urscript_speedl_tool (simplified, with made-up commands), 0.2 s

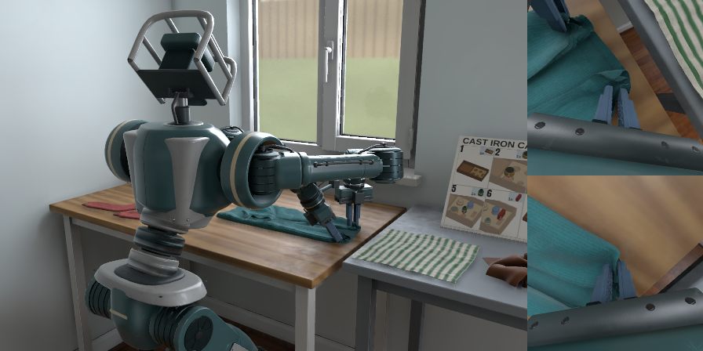R 280 515 1436, 0 100 1, 97 0 24, 11. L 209 512 1315, 52 84 11, 22 -1 -97, 10. Base. Camera 1291, 0 24 97, 100 1 0

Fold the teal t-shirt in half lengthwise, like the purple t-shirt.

right: speedl(in_tool([0.003, -0.009, 0.000, -0.04, -0.02, -0.01]), a=5)
right: rq_move(241)
left: speedl(in_tool([-0.002, -0.011, 0.004, 0.00, 0.00, 0.00]), a=5)
left: rq_move(243)
set_base([0.000, 0.000, 0.00])
